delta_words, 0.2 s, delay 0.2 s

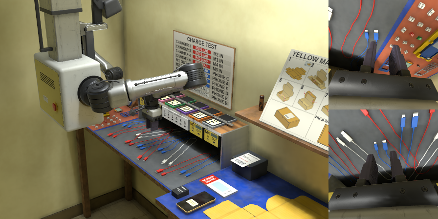R -62 889 1879, 0 100 0, -59 0 81, 27. L -269 889 2164, 0 100 0, -79 0 62, 27. Camera 1854, 0 39 92, 100 0 0

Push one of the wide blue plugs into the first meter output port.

R right 34 down 67 away 24 L right 35 down 67 away 29 ccw 5
